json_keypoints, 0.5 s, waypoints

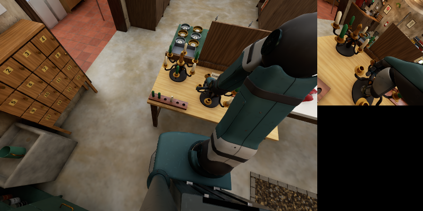R 481 -35 213, 2 0 -100, 99 -13 2, 29, tips 15 25 125, 24 69 125, 7 69 125. Base. Camera 1 184 886, 43 8 -90, 17 -98 0
{"arm": {"points": [478.1, -35.4, 333.3, 456.6, -31.9, 212.8, 505.0, -38.1, 213.9], "thumb": [15.4, 25.2, 124.7], "index": [23.9, 69.0, 124.8], "middle": [6.9, 69.0, 124.8]}, "base": [0.0, 0.0, 0.000]}

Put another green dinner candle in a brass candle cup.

{"arm": {"points": [486.1, 157.0, 272.7, 463.4, 149.8, 152.6, 509.7, 164.9, 152.8], "thumb": [15.3, 25.3, 124.8], "index": [23.9, 68.9, 124.8], "middle": [6.9, 68.9, 124.8]}}
